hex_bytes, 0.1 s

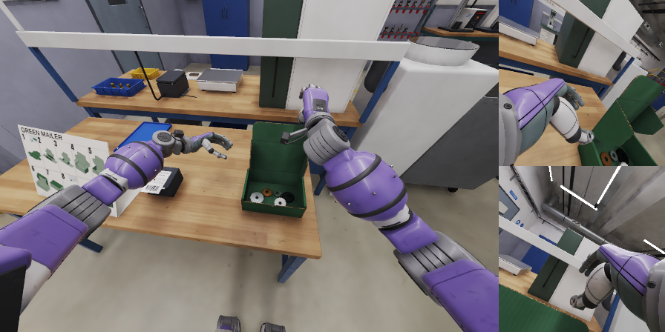R 164 259 491, 2 60 80, 13 -80 59, 51, tips 15 14 124, 21 80 125, 4 80 125, -12 81 122. L -90 438 491, 85 49 -18, -21 0 -98, 54, tips 15 -12 124, 21 -81 125, 4 -81 125, -12 -82 122. Base. Head 7 47. Camera 626, 0 73 68, 100 0 0

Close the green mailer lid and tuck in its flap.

88A8288357977A87D37638008008008008008008008008008008008008008008008008008006F7800800800800800800800800800800800800800800800800800
